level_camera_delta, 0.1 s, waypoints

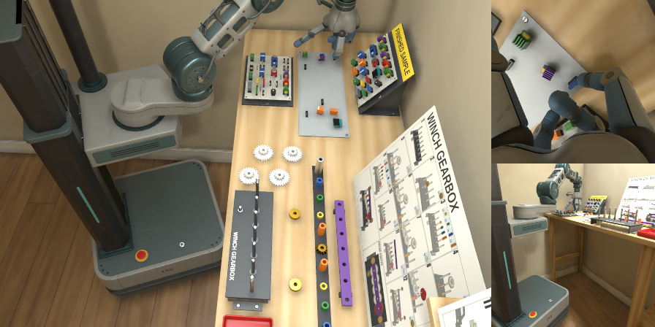R 286 885 1109, 0 100 0, 100 0 -7, 84, tips 0 -126 136, 22 0 157, 0 -23 110, -22 0 157. Base. Camera 1725, -1 81 59, 100 1 0

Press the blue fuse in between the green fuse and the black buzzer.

R500505501500500500501t500500500i500500500m500500499r500500500 B501500500
